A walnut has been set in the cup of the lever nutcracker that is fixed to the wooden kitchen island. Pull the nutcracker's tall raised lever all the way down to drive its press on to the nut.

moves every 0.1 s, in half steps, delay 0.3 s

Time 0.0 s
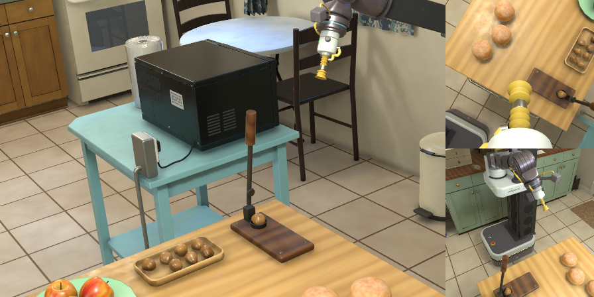C523 R539625620470583453406481528040e576594649

hold
R491502512502504500500
R476508529506510500500
R455518552508520500500
R438524569510528503500
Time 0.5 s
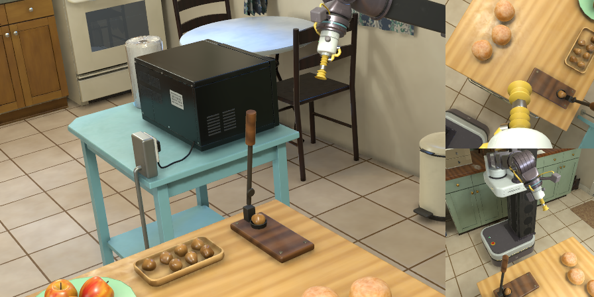C523 R539625620469583454406481529040e576594650

R428530582506534500500
R425532588500534498500
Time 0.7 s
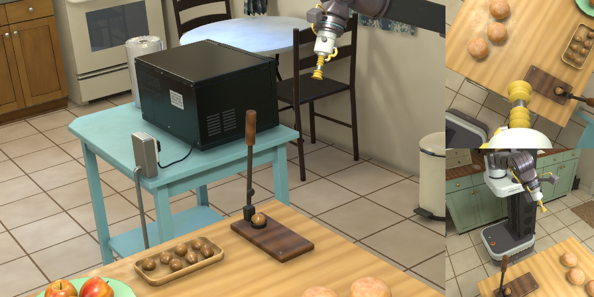C523 R535626624467584458408480533040e574595652

R425532588490528491500
R425534586481520487500
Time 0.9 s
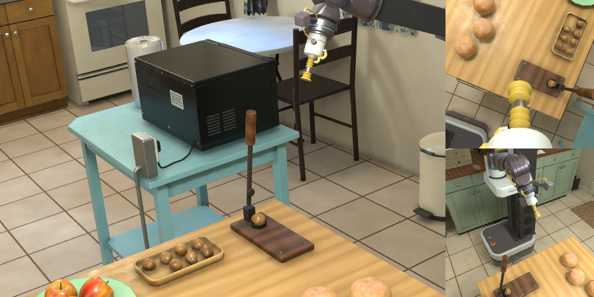C523 R531628630463585462411479540040e572596653

R428536582475508483500
R434536575473496479500
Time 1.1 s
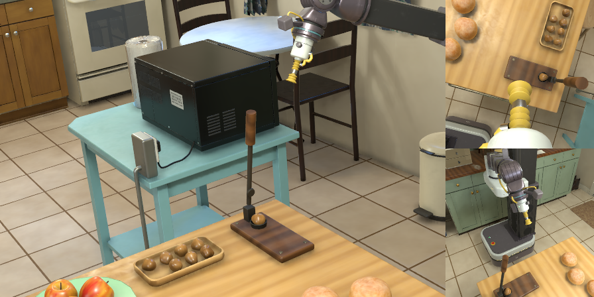C523 R523632638460585466416480550040e567598659

R447530561477488479500
R460524546481488481500
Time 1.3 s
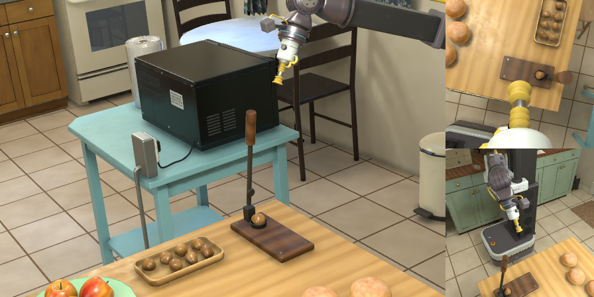C523 R516635646462585462418488556040e560601666

R474516529489492487500
hold
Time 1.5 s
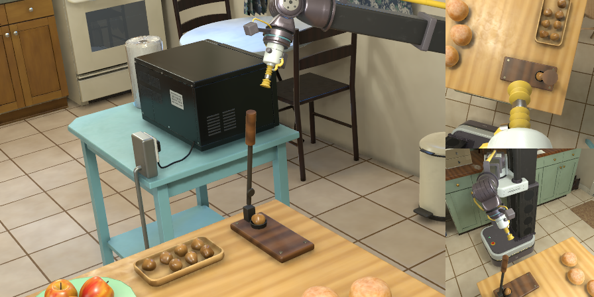C523 R510638653469583454416499555040e551605676

hold
hold
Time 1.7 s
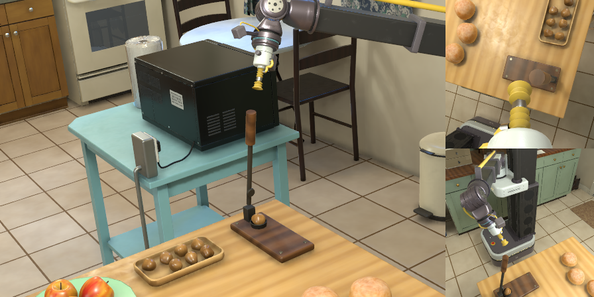C523 R506641658477582448414508551040e541608685

hold
R487516513
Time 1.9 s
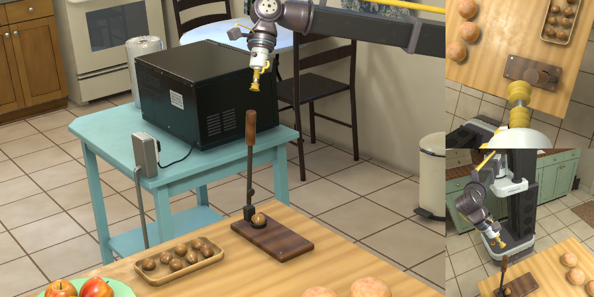C523 R505641658478582447414509550040e540608686

R473536527
R460566538
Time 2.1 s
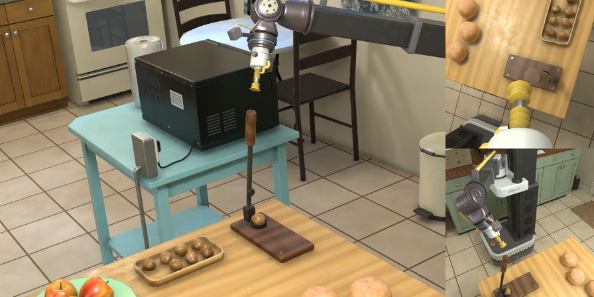C523 R506641658478582447414509550040e540608686

R460584536
R475588517
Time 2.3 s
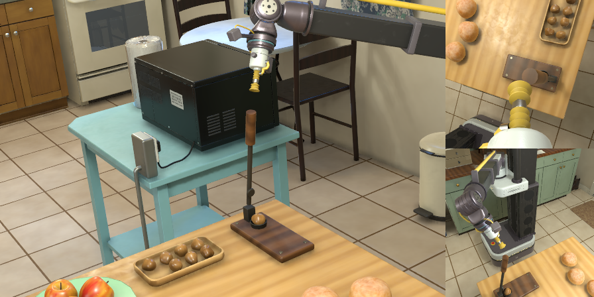C523 R504644660478582447414509550040e538611688

R492576492
R514550467502502502500
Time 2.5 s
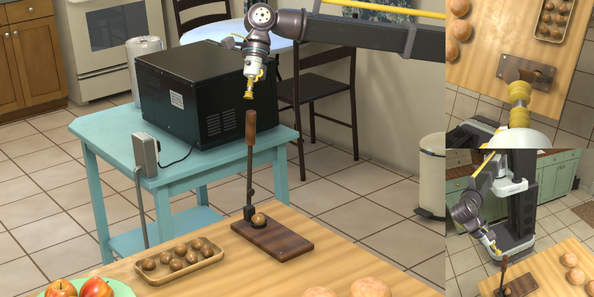C523 R500649663478582447414509550040e536614689

R531530448504502502500
R544520432508506504500
